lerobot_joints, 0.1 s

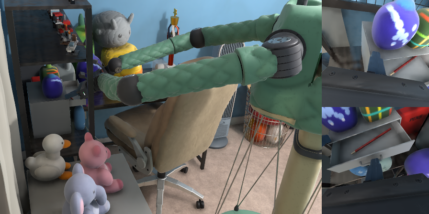R joints 69 20 -89 64 59 -23 19, 1055 30 198, 62 50 -60, 62 -78 -1, 0. L joints 73 28 -99 75 11 -68 103, 1048 202 224, 81 37 -46, 41 -91 1, 0. Torso joints 829. Camera 49 1486 1074, 31 -82 -49, -92 -39 7
{"right_j1.pos": 68.7, "right_j2.pos": 20.2, "right_j3.pos": -89.5, "right_j4.pos": 64.1, "right_j5.pos": 59.3, "right_j6.pos": -22.9, "right_j7.pos": 18.5, "right_grip.pos": 0, "left_j1.pos": 72.8, "left_j2.pos": 27.7, "left_j3.pos": -98.9, "left_j4.pos": 74.8, "left_j5.pos": 10.6, "left_j6.pos": -67.6, "left_j7.pos": 102.6, "left_grip.pos": 0, "t1.pos": 828.7}

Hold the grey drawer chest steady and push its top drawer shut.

{"right_j1.pos": 69.6, "right_j2.pos": 16.2, "right_j3.pos": -90.1, "right_j4.pos": 58.2, "right_j5.pos": 64.2, "right_j6.pos": -22.1, "right_j7.pos": 14.2, "right_grip.pos": 0, "left_j1.pos": 72.7, "left_j2.pos": 27.7, "left_j3.pos": -98.8, "left_j4.pos": 74.6, "left_j5.pos": 11.6, "left_j6.pos": -67.3, "left_j7.pos": 101.9, "left_grip.pos": 0, "t1.pos": 828.1}
